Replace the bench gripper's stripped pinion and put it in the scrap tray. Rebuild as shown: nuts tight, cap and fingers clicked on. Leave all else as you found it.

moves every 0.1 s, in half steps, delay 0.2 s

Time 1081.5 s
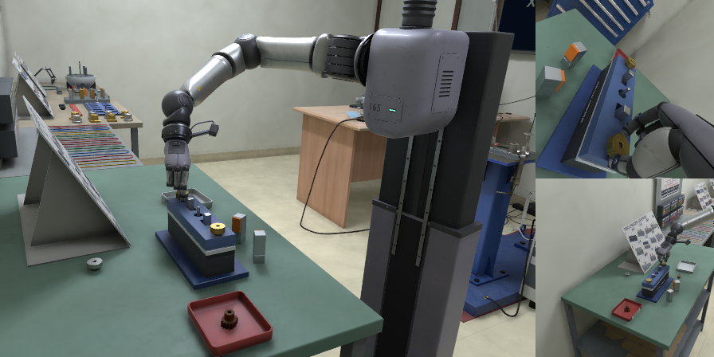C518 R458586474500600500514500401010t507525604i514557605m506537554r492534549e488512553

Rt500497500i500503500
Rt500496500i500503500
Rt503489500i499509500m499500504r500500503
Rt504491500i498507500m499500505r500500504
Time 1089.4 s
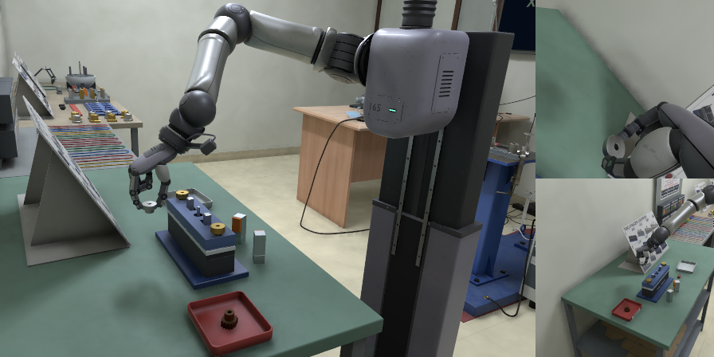C518 R452579446499600499410499457014t513521604i512555605m506538553r492535548e481494522

R579498527500490500500
R555514516
R533520510502496499500t501511498i502489497r500501500
Rt500507499i501493498
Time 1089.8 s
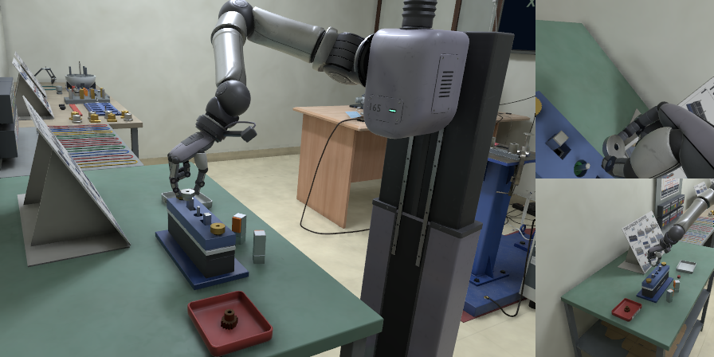C518 R468577452499600499413499451014t513521604i512555605m506538553r491536547e482494529

Rr500500501
Rm500500501
Rt501508498
hold
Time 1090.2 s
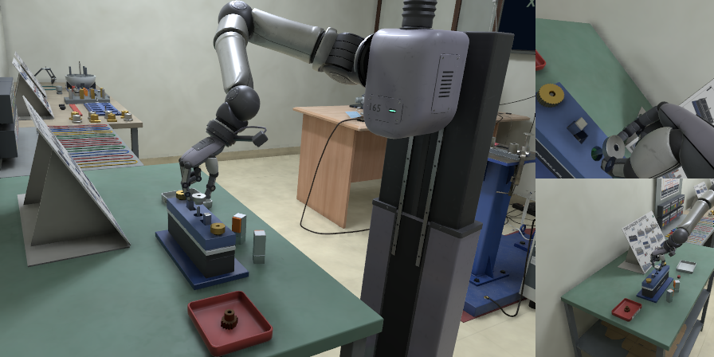C518 R469579453500600500413500450015t512520605i512556605m506538553r491536547e482494528

hold
R499500498
R499502498
R499506498
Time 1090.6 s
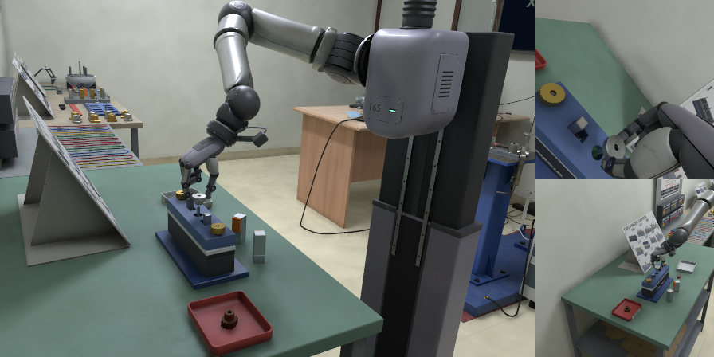C518 R469579453500600500413500450015t513520604i512556605m506538554r491536548e482494528

R502508499
R502510499
R502512499
R502510499
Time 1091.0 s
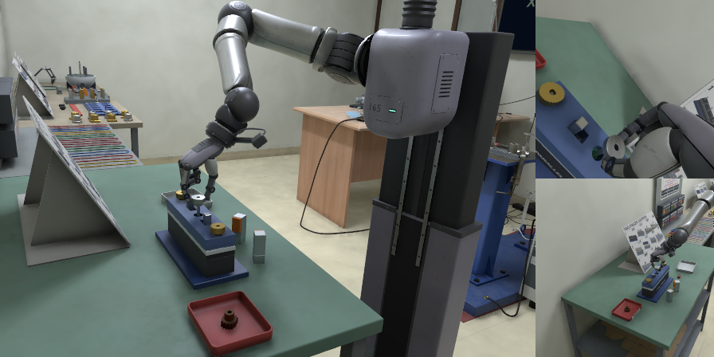C518 R469580453500600500413500450015t513520604i512556605m506538554r491536548e482495528

hold
hold
hold
hold
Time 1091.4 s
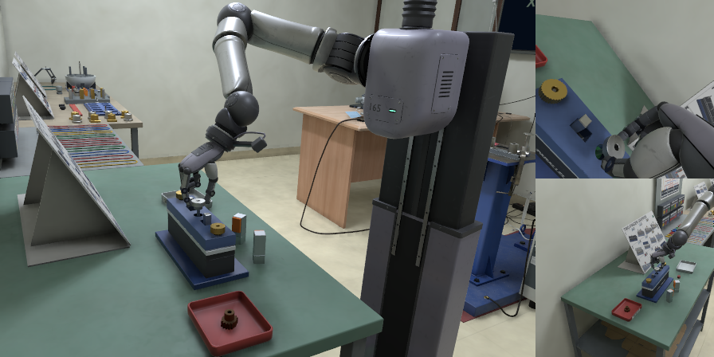C518 R469582453500600500413500450015t513520604i512556605m506538554r491536548e481496527

R502510499
R502522499
R502530499
R502530499
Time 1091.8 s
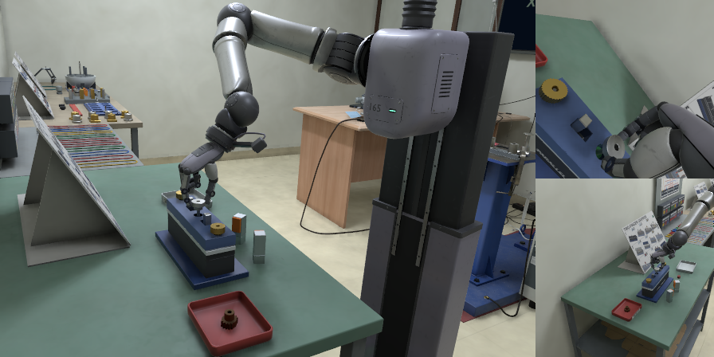C518 R469582453500600500413500450015t513520604i512556605m506538554r491536548e481496527

R502520499
hold
R502504499
Rt500510498i501491498
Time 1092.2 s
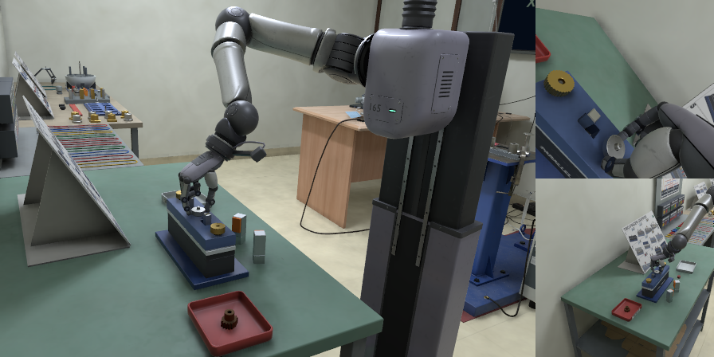C518 R469586453499600500413500450015t513520604i512556605m506538554r491536548e480498525

Rt501511498i502490498
Rt501513497i502488497m500500499
Rt501515497i502487497r500500499
Rt501516496i502485496
Rt501515496i502486496
Rt500507499i501494499
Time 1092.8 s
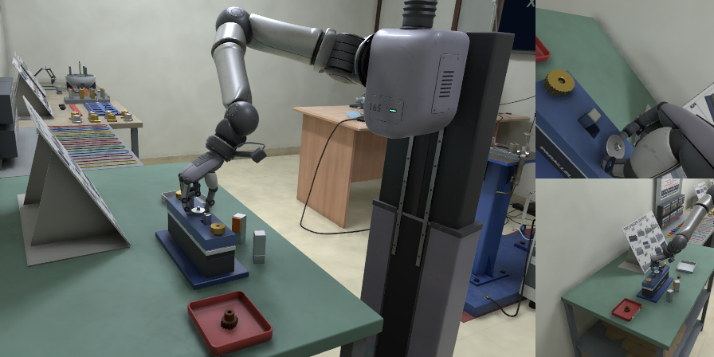C518 R469586453499600500413499450014t512520604i512555605m506538553r491536547e480498525

Rt500499500i500501500r500500501
R502502499t500498500i500502500
Rt500497500i500504500
Rt500496500i500505500
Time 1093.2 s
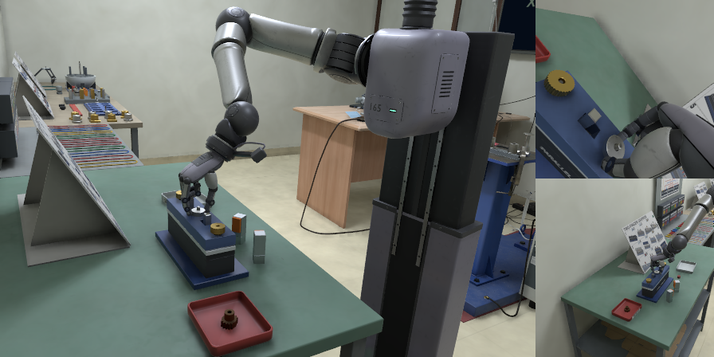C518 R469586453499600500413499450016t512519604i512556605m506538553r491536547e480498525

Rt500493500i500509500m500499503r500499502
Rt501493500i500510500m500499506r500498505
Rt501493500i500509500m500498506r501498505
Rm500500505r500499505
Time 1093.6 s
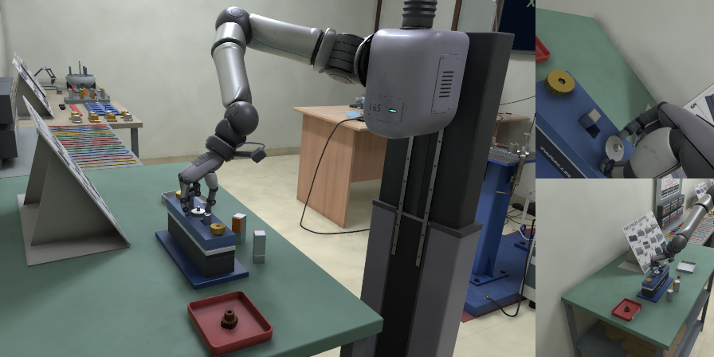C518 R469586453499600500413500450024t512513604i512563605m506537556r491535550e480498525

R502488499i500501500m500500504r500500503
R502468499t500501500r500500503e504490516
R502454499t500505500i500496500r500500501
R503448501t500512499i501491499m500500499r500500499
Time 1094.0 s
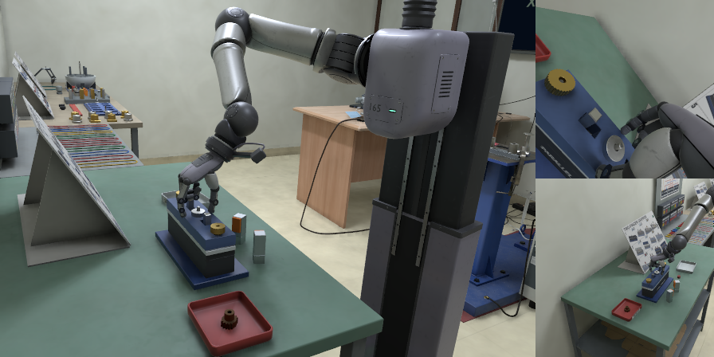C518 R469585453500600500413500450030t513510604i513568605m506536561r491534555e481497526

R502458499t500501500i500499500m500500501r501500500
Rt500499500i500501500r500500501
R504488498r500500501
hold
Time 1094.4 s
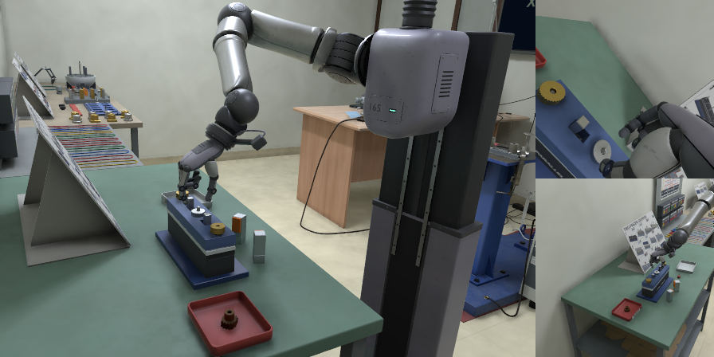C518 R469579453500600500413500450023t513515604i513564605m506536562r492534555e482495529

hold
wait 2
Rt500496501i501505501m499500505
Rt500488501i503514501m499507522
Rt500484501i504517501m499528538
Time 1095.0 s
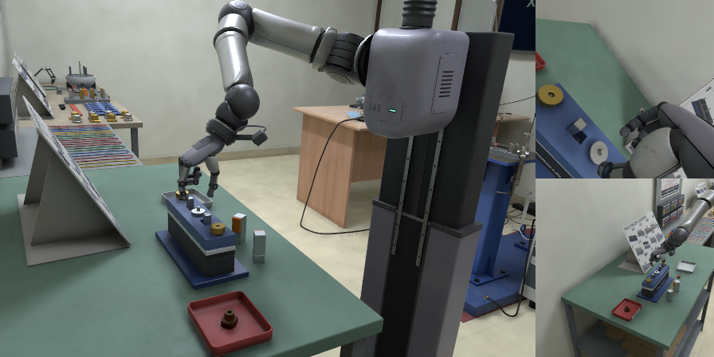C518 R469578453500600500413500450026t513513604i513566605m505536564r492534556e482494529

Rt500483499i505518498m501547535
Rt500486498i503508499m501542520
Ri503505498m500523505
Rm500513500
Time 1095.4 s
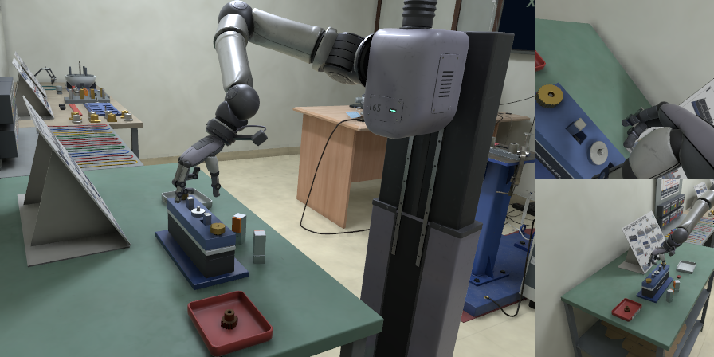C518 R469578453500600500413500450070t513496605i518585605m505570604r492534556e482494529

hold
R502496504t500506501i501496500m500493500
R502488519t500514501i500490500m500489500
R498480542t500515501m500489500
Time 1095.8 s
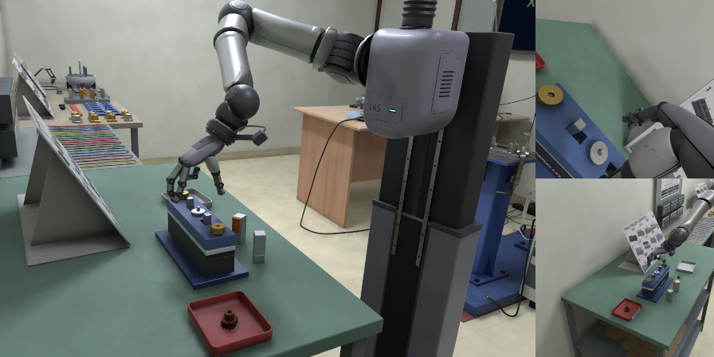C518 R469578453500600500413500450081t513491604i520584606m505586606r492534556e482494529

R496480573t500512500m500489499
R497488599t500512500i500493499m500488500
R496502619t500513500i500490500m500488500e555560649
R497520630i500489500m500493500e575594661
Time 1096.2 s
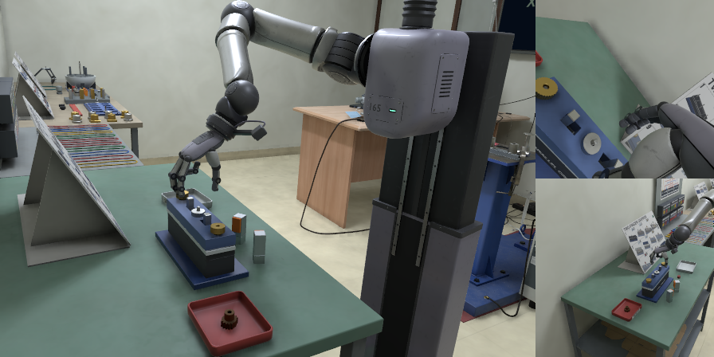C518 R468576460499600500413500450056t513506605i519575606m505572605r492534556e485495540

R498540629t500503500m500495500
R499558620500500500500t500503500i500495500m500497500
R501580604t500501500i500498500
R502594586t500499500
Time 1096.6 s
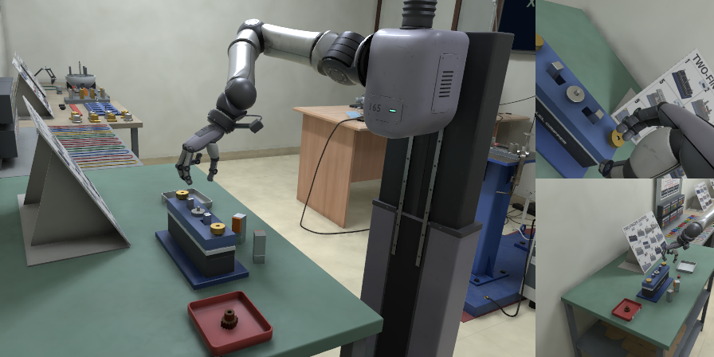C518 R467580483500600500413500450034t513516605i519563606m505562605r492534556e498512566

R501600565t500503499i500497499m500498499
R501596543t500501500i500498500m500499500
R499582524
R500562511
